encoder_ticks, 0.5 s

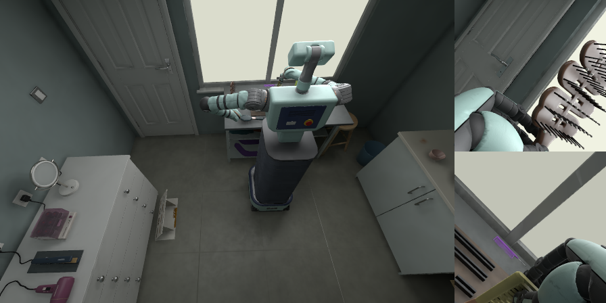R joints 56 27 -54 88 51 -93 92, 560 -54 999, 7 2 -100, 100 -2 7, 0, tips 13 33 104, 18 44 105, 3 45 105. L joints 24 75 -82 119 -26 -103 -114, 400 357 1014, 92 -38 -2, -38 -92 -11, 3, tips 11 -28 104, 18 -45 105, 1 -43 105. Torso joints 363. Base. Camera -808 372 1996, 57 2 -82, -1 -100 -4
2684,2352,1439,3052,2625,995,3094,0,13,33,104,18,44,105,3,45,105,2322,2906,1119,3399,1756,874,754,3,11,-28,104,18,-45,105,1,-43,105,363,0,0,2048

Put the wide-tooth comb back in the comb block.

2676,2331,1439,3047,2603,945,3158,0,14,43,101,17,38,102,3,42,104,2322,2906,1119,3400,1756,874,753,0,11,-48,97,17,-38,102,4,-33,99,363,0,0,2048
